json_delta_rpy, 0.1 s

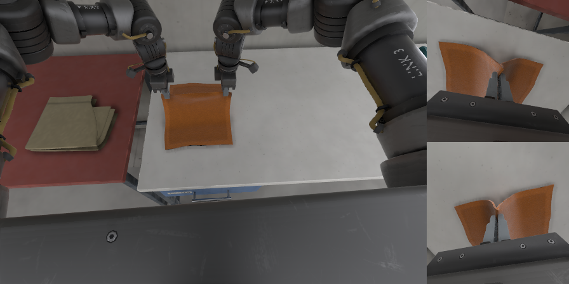R 611 -90 925, 6 0 -100, -100 2 -6, 4. L 615 140 925, 6 -1 -100, 100 -2 6, 4. Base. Camera 115 -5 1444, 47 -4 -88, -7 -100 0

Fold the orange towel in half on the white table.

{"right": {"position": {"x": 4.8, "y": 3.0, "z": 11.6}, "rotation": {"roll": 0.0, "pitch": -0.4, "yaw": 0.0}, "grip": 0.00}, "left": {"position": {"x": 4.9, "y": 2.3, "z": 11.8}, "rotation": {"roll": -0.1, "pitch": -0.7, "yaw": 0.0}, "grip": 0.00}}
